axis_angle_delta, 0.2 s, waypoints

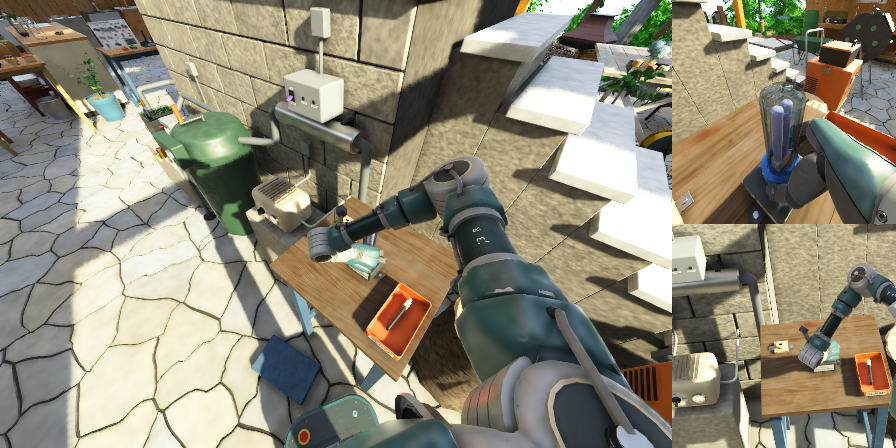R 482 -259 82, 44 -34 -83, -62 -79 0, 50, tips 15 13 124, 24 77 125, 6 78 125, -10 41 57, -21 40 52. Base. Camera 127 -30 690, 63 -21 -75, -32 -95 0

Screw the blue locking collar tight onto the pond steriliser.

position: 0.2 0.2 0.0; rotation: -0.02 0.01 -1.00 20.4; gripper: 3.5; thumb: 0.3 3.6 -0.9; index: -0.2 -2.1 -0.5; middle: 0.0 -1.9 -0.5; ring: 0.0 0.1 -0.1; little: 0.0 0.0 0.0
base: 0.0 0.0 0.0
